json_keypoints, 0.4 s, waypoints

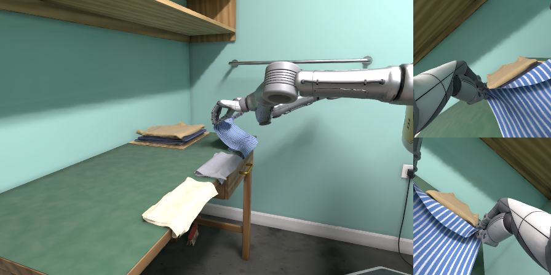R 871 -218 918, 56 10 -82, 81 14 57, 0, tips 17 40 133, 25 51 135, 5 52 136, -12 52 132. L 841 1 934, 57 6 -82, -82 -9 -57, 0, tips 18 -45 135, 26 -56 136, 7 -51 135, -11 -51 131. Base. Camera 265 1093 1171, 48 -84 -25, -87 -50 -1
{"right": {"points": [803.1, -229.5, 1016.3, 862.7, -219.5, 912.1, 878.8, -216.7, 923.5], "thumb": [16.9, 39.9, 133.4], "index": [24.6, 50.7, 134.6], "middle": [5.4, 52.1, 135.9], "ring": [-11.6, 51.6, 131.7]}, "left": {"points": [773.4, -6.2, 1032.4, 833.2, -0.1, 928.1, 849.6, 1.7, 939.5], "thumb": [17.6, -45.0, 134.7], "index": [26.3, -55.8, 136.3], "middle": [7.2, -51.1, 135.1], "ring": [-11.2, -51.1, 131.5]}, "base": [0.0, 0.0, 0.000]}

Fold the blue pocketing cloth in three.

{"right": {"points": [815.6, -227.7, 1027.6, 875.2, -217.7, 923.4, 891.3, -214.9, 934.8], "thumb": [21.8, 80.6, 111.5], "index": [17.7, 27.6, 121.5], "middle": [5.0, 38.3, 127.3], "ring": [-11.6, 52.5, 131.7]}, "left": {"points": [785.3, -4.4, 1043.9, 845.2, 1.6, 939.6, 861.5, 3.4, 951.0], "thumb": [24.1, -89.7, 108.3], "index": [17.5, -27.7, 121.3], "middle": [4.7, -38.1, 127.1], "ring": [-11.2, -51.2, 131.6]}, "base": [0.0, 0.1, 0.000]}
